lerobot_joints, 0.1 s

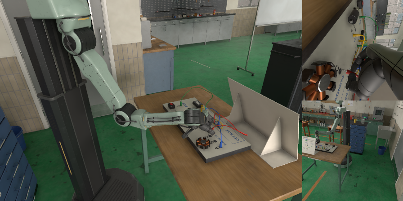R joints -2 23 83 52 -86 -126, 684 201 68, 62 34 -70, -48 88 0, 0, tips 24 43 129, 26 67 132, 8 54 75, -14 52 67. Torso joints 680. Base. Camera 758 -650 700, -40 78 -48, 90 43 -5
{"j1.pos": -2.4, "j2.pos": 23.0, "j3.pos": 83.1, "j4.pos": 52.3, "j5.pos": -85.6, "j6.pos": -126.4, "grip.pos": 0, "thumb_x.pos": 23.8, "thumb_y.pos": 43.0, "thumb_z.pos": 128.9, "index_x.pos": 25.8, "index_y.pos": 66.6, "index_z.pos": 131.7, "middle_x.pos": 8.0, "middle_y.pos": 54.3, "middle_z.pos": 74.8, "ring_x.pos": -13.6, "ring_y.pos": 52.4, "ring_z.pos": 67.2, "t1.pos": 680.0, "forward.pos": 0.0, "left.pos": 0.0, "turn_left.pos": 0.0}

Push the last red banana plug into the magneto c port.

{"j1.pos": -2.7, "j2.pos": 24.1, "j3.pos": 80.4, "j4.pos": 52.3, "j5.pos": -84.4, "j6.pos": -127.4, "grip.pos": 0, "thumb_x.pos": 24.9, "thumb_y.pos": 51.4, "thumb_z.pos": 124.7, "index_x.pos": 26.8, "index_y.pos": 57.5, "index_z.pos": 126.5, "middle_x.pos": 8.0, "middle_y.pos": 54.4, "middle_z.pos": 74.7, "ring_x.pos": -13.6, "ring_y.pos": 52.4, "ring_z.pos": 67.3, "t1.pos": 680.0, "forward.pos": -0.1, "left.pos": 0.0, "turn_left.pos": 0.0}
